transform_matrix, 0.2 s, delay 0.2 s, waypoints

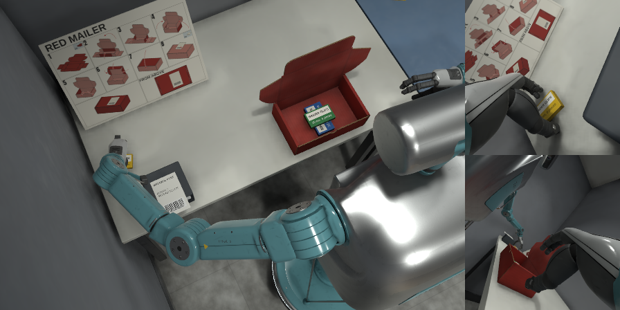R 318 -282 917, 22 74 -64, 18 62 77, 68, tips 15 5 124, 21 88 125, 4 88 125. L 533 555 794, 6 16 -98, -92 38 0, 77, tips 15 -5 124, 21 -101 126, 4 -92 125. Base. Camera -29 451 2122, 31 -15 -94, -43 -90 0
right matrix: -0.960 0.177 0.216 0.318 0.279 0.618 0.735 -0.282 -0.003 0.766 -0.643 0.917; gripper: 0.068; thumb: 0.015 0.005 0.124; index: 0.021 0.088 0.125; middle: 0.004 0.088 0.125
left matrix: -0.378 -0.924 0.063 0.533 -0.909 0.383 0.162 0.555 -0.174 0.004 -0.985 0.794; gripper: 0.077; thumb: 0.015 -0.005 0.124; index: 0.021 -0.101 0.126; middle: 0.004 -0.092 0.125
base: 0.000 0.000 0.000

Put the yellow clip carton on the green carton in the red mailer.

right matrix: -0.960 0.180 0.213 0.318 0.279 0.620 0.733 -0.282 0.000 0.763 -0.646 0.917; gripper: 0.069; thumb: 0.015 0.004 0.124; middle: 0.004 0.089 0.125
left matrix: -0.381 -0.923 0.062 0.533 -0.908 0.386 0.161 0.556 -0.172 0.005 -0.985 0.794; gripper: 0.067; thumb: 0.015 -0.012 0.124; index: 0.021 -0.104 0.125; middle: 0.004 -0.084 0.125
